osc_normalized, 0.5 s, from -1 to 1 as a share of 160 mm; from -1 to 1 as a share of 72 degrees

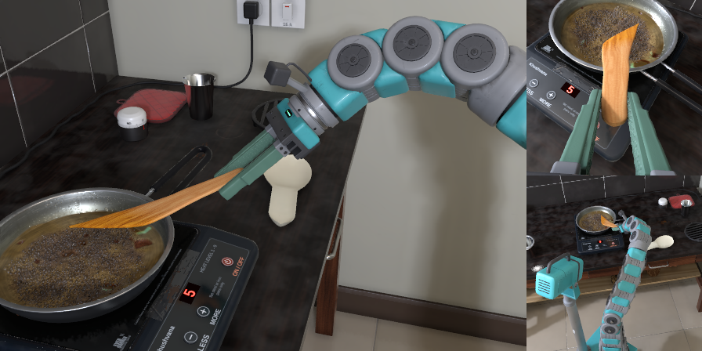R 522 300 935, 22 75 -62, 96 -27 1, 27. Camera -79 581 1366, 73 -42 -54, -50 -87 -1

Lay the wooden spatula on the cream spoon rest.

[0.016, -0.233, 0.283, 0.106, -0.044, -0.169, 0.99]
